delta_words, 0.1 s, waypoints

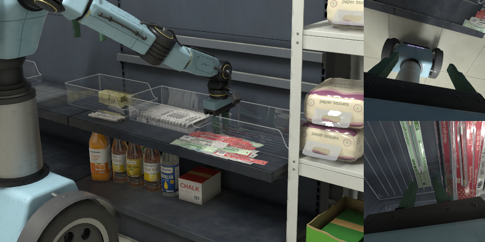R 110 655 1895, 5 100 5, -65 7 -76, 36. L -298 323 1889, 0 100 0, 76 0 -65, 110. Camera 678, -1 31 95, 100 3 0

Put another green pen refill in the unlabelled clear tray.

R left 3 up 51 near 2 tipaway 0 L right 0
